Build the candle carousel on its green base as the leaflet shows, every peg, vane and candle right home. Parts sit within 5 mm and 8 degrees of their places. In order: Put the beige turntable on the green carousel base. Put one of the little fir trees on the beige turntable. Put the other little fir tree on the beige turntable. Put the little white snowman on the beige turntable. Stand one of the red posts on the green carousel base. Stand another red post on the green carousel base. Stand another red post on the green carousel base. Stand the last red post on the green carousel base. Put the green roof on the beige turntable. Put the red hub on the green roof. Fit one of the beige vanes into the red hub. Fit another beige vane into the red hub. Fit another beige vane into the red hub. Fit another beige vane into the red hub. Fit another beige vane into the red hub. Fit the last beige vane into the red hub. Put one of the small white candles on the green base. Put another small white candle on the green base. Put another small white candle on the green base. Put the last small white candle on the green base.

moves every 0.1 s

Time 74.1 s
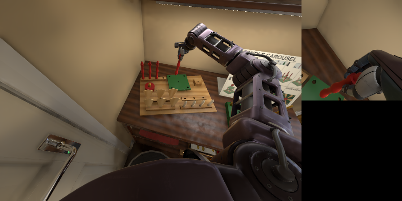C557 R549594391501600501499499600008t512527605i520548606m505548605r492535551l482533546e584555310

B500500440
B499500431
B499500426
B500500425
B500500426
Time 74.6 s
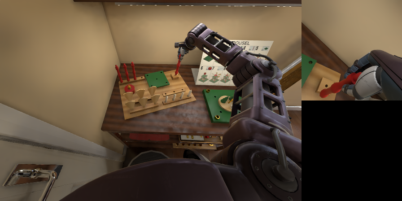C557 R548594392500600501499499600008t512527605i520548606m505548605r492535551l482533546e584555310

B500500431
B499500439
B500500450
B500500463
R498499499 B500500479
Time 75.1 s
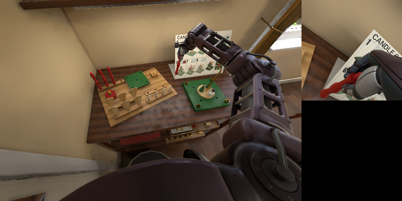C557 R548594392500600501499499600008t512527605i520548606m505548605r492535551l482533546e584555310

hold
hold
hold
hold
hold
R506498495
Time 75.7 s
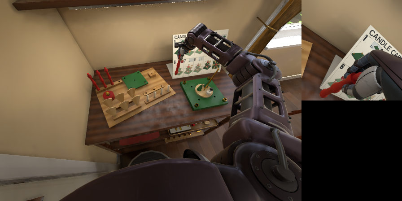C557 R548594392501600501499499600008t512527605i520548606m505548605r492535551l482533546e584555310

R515498490
R526500483501502500500
R536504478501503500500
R543510474501504500500
R545516473501504500500
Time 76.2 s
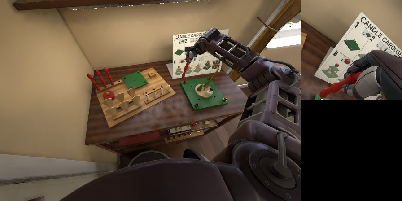C557 R562595384501600502502498600008t512527605i520548606m505548605r492535551l482533546e595555300

R541519475
R534519480500502500500
R524516486
R515513491
R506508495
